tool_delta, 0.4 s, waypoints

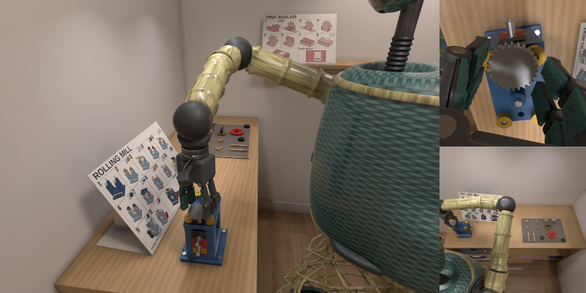R -60 422 524, 0 100 0, -84 0 54, 58. Base. Camera 624, -1 44 90, 100 1 0

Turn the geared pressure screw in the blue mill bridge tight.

R500500501500500404500
